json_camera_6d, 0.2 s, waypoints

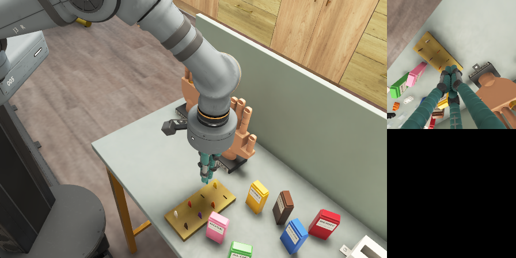R 31 114 720, -4 70 71, -64 -56 52, 3. Base. Camera 682, 4 -70 -71
{"arm": {"position": [0.031, 0.114, 0.720], "rotation": [-0.763, 0.439, -0.474, -0.645, -0.561, 0.519], "gripper": 0.003}, "base": [0.000, 0.000, 0.000]}

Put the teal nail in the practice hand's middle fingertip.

{"arm": {"position": [0.046, 0.066, 0.705], "rotation": [-0.763, 0.435, -0.479, -0.645, -0.563, 0.517], "gripper": 0.000}, "base": [0.000, 0.000, 0.000]}
